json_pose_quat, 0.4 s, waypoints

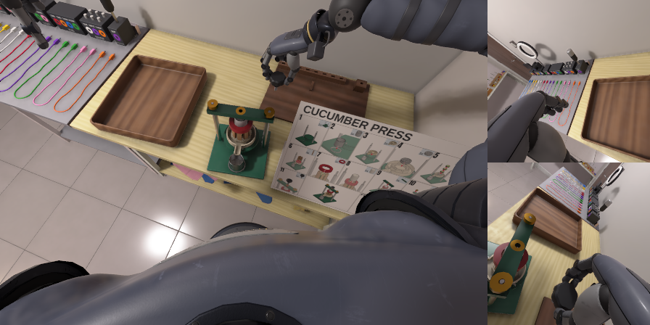R 524 -199 239, 1 0 -100, 66 76 0, 39, tips 16 20 124, 24 73 125, 6 74 125, -10 43 56, -22 41 51. L 552 269 430, 1 0 -100, -97 -26 -1, 96, tips 15 12 123, 21 -106 124, 4 -106 125, -13 -107 122, -28 -104 102. Base. Head -12 66. Camera 108 -13 655, 40 -8 -91, -21 -98 0
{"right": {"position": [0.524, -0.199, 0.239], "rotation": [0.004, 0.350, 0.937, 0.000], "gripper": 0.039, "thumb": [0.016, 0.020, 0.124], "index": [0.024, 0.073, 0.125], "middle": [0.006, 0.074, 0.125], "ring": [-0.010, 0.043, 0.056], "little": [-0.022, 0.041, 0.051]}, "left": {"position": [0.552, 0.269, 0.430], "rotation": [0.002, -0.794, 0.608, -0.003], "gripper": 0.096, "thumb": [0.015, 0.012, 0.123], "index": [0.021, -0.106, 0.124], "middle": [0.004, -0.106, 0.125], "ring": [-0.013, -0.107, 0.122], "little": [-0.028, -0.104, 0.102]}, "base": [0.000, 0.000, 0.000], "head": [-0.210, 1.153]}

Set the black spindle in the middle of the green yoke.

{"right": {"position": [0.493, -0.134, 0.255], "rotation": [0.003, 0.124, 0.992, -0.001], "gripper": 0.024, "thumb": [0.016, 0.040, 0.119], "index": [0.023, 0.062, 0.123], "middle": [0.006, 0.063, 0.122], "little": [-0.021, 0.041, 0.052]}}
